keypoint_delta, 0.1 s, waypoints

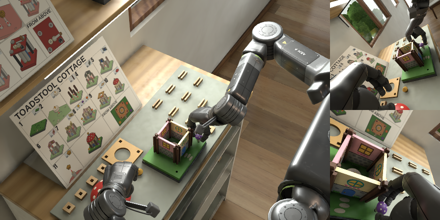R 108 1086 823, 2 100 -5, -63 5 77, 19, tips 15 29 124, 24 63 126, 7 64 125, -10 42 59, -22 40 53. L -97 972 573, 4 95 31, -12 31 -94, 20, tips 15 -29 124, 24 -64 125, 6 -65 125, -10 -41 66, -21 -39 60. Base. Camera 2014, 0 76 65, 100 0 0

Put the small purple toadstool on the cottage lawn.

R500505499492501512509499490t500505499i500498499m500498500r501499501l501500501 L499500499500502496501499505t500500500i500500500m500500500r500500500l500500499 B499500500
